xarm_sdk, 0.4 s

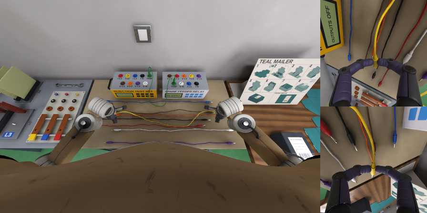R 336 -351 75, 29 -30 -91, 89 -26 37, 6, tips 0 -13 130, 0 10 130. L 336 278 68, 29 18 -94, -90 -27 -33, 6, tips 0 15 131, 0 -7 132. Base. Head 0 63. Camera 76 0 670, 45 0 -89, 0 -100 0
right.set_servo_cartesian([336.5, -351.0, 74.7, 157.8, 11.4, 69.4])
right.set_gripper_position(44)
right.move_thumb(0.0, -12.7, 129.6)
right.move_index(0.0, 10.4, 130.4)
left.set_servo_cartesian([335.5, 277.9, 68.1, -160.6, 4.7, -71.6])
left.set_gripper_position(41)
left.move_thumb(0.0, 15.5, 131.1)
left.move_index(0.0, -7.2, 132.3)
base.move(0.0, 0.0, 0.0)
head.move(0.0, 63.0)

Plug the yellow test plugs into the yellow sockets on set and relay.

right.set_servo_cartesian([406.2, -303.5, 131.7, 142.1, -10.3, 61.3])
right.set_gripper_position(0)
right.move_thumb(0.0, 1.3, 120.6)
right.move_index(0.0, -10.6, 115.4)
left.set_servo_cartesian([406.8, 246.7, 126.4, -144.9, -16.8, -63.8])
left.set_gripper_position(0)
left.move_thumb(0.0, -4.6, 116.1)
left.move_index(0.0, 22.7, 106.4)
base.move(0.1, 0.0, 0.0)
head.move(-0.2, 62.8)
